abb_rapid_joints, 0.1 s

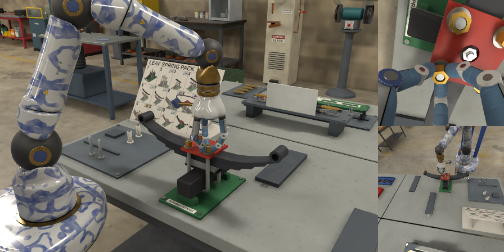R joints 23 16 -16 102 5 62 -29, 404 -256 1032, 0 0 -100, 98 -21 0, 14, tips 0 -16 146, 12 8 146, -13 7 147. Torso joints 528. Base. Camera -306 -750 1441, 73 57 -38, 61 -79 -2
MoveAbsJ [22.9,16.2,-16.3,102.2,4.9,62.4,-28.8], vmax, fine, tool0;
g_MoveTo 14.1;
Set_thumb [0.0,-15.8,146.4];
Set_index [12.0,7.7,146.1];
Set_middle [-13.1,7.4,146.8];
Set_torso [528.3];
Set_base [0.0,0.0,0.0];

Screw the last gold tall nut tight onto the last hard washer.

MoveAbsJ [19.3,16.3,-20.5,102.4,6.2,62.4,-2.0], vmax, fine, tool0;
g_MoveTo 0.2;
Set_thumb [0.0,-6.1,142.0];
Set_index [0.4,-0.1,139.2];
Set_middle [1.0,-1.1,139.0];
Set_base [-0.1,0.1,0.0];
